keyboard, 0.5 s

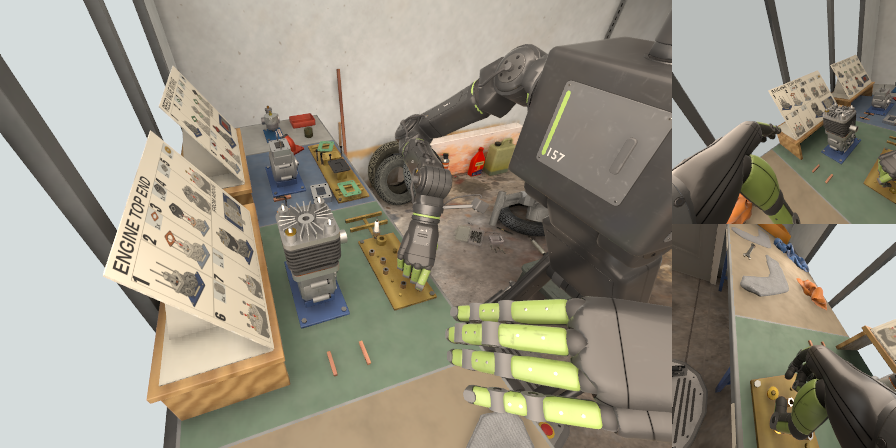R 171 576 470, 1 100 0, -36 0 -93, 15, tips 17 26 107, 17 69 108, 6 43 74, -10 40 66, -22 39 59. L 163 265 145, -19 86 47, 96 27 -10, 96, tips 8 30 114, 22 -117 119, 4 -118 124, -14 -119 117, -38 -123 85. Base. Camera 623, -3 65 76, 100 4 0

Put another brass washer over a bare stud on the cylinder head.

R> a1 f2 s1
